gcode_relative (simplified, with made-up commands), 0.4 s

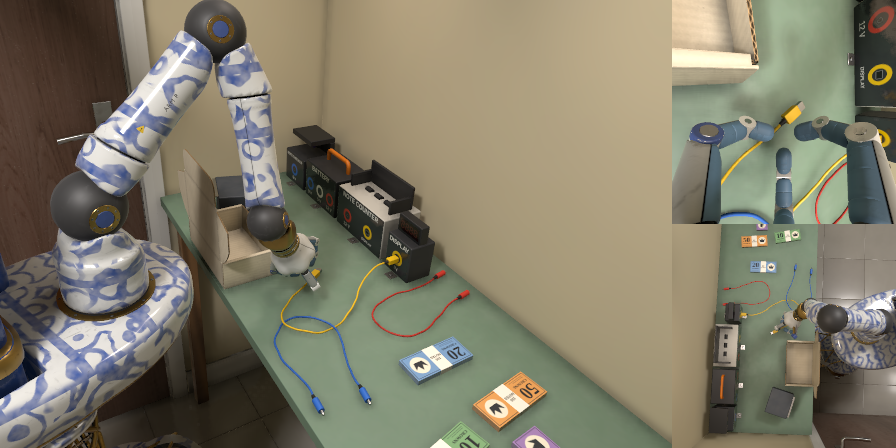R 434 -144 34, 57 8 -82, 51 -81 28, 26, tips 0 -21 132, 18 10 132, -18 10 133. Base. Camera -314 -730 745, 70 49 -52, 60 -80 6

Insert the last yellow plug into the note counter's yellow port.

G91 G1 X19.4 Y2.9 Z-21.5 A0.0 B0.0 C0.0 S25.8
